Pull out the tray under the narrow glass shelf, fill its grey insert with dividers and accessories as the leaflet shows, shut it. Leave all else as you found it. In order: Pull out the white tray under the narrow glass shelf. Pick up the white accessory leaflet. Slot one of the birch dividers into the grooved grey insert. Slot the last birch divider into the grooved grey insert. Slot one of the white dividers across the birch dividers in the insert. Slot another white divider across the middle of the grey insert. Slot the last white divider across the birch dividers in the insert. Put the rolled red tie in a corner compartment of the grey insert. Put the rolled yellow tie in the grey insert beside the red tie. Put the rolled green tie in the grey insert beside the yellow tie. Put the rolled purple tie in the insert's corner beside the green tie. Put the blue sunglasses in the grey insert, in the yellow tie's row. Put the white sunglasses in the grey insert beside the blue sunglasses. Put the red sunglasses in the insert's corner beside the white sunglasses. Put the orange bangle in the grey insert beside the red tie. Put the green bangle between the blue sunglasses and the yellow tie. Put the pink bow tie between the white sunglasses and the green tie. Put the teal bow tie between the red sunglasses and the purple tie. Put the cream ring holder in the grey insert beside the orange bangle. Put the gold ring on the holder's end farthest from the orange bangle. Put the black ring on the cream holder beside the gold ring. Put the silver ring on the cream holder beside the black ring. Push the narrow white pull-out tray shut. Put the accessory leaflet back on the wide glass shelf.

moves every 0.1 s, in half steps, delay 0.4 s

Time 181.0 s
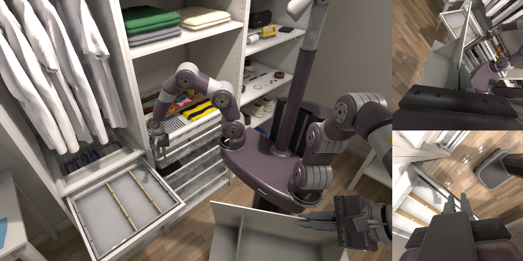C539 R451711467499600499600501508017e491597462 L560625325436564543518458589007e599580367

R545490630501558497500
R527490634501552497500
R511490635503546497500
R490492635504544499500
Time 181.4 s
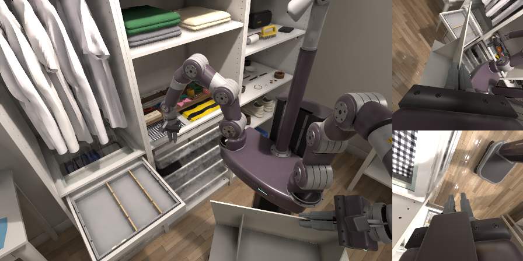C539 R465708497499600499594500465017e501595479 L560625325436564543518458589007e599580367

R478494624504544499500
R483498579504528499500
R494498529504510499500
hold
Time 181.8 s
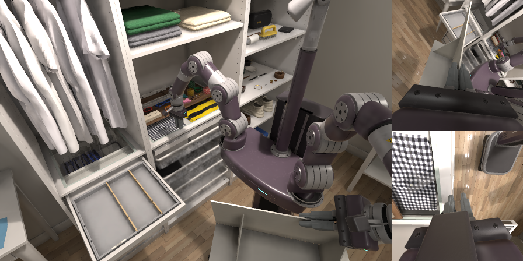C539 R470706525500600498575499433017e502600494 L560625325436564543518458589007e599580367

hold
hold
hold
R500500500
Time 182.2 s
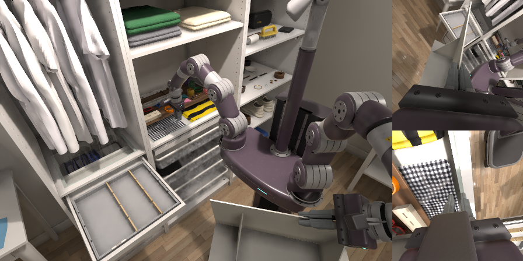C539 R467706539500600499562499422017e501604499 L560625326436564543518458589007e599580367

hold
R501500497
hold
hold
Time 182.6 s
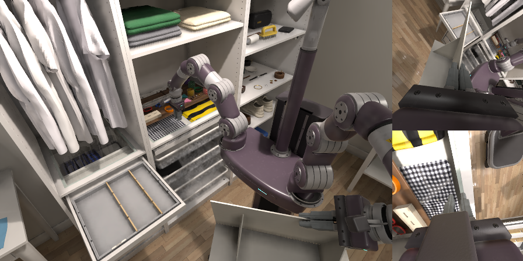C539 R467706539500600500562500422017e501604499 L560625325436564543518458589007e599580367

hold
B500497500
B501488500
B503476499
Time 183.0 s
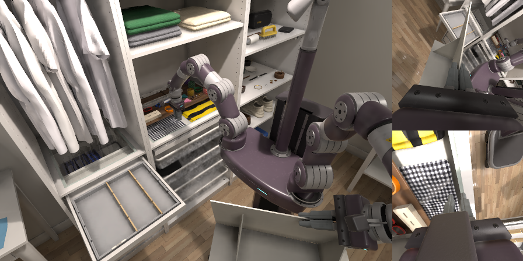C539 R467706539500600500563500422017e501604499 L560625325436564543518458589007e599580367

B504464499
B505454498
B506446498
B506441498
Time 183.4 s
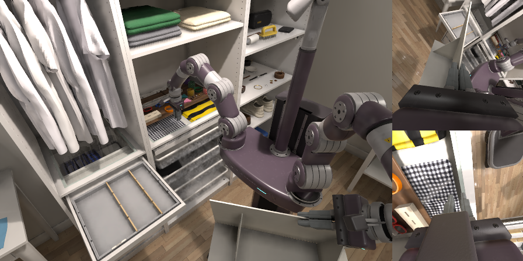C539 R464705541500600501562501422017e497604502 L558625327435563543518458589007e595580371

B506438498
B506439498
B506443498
B505450498
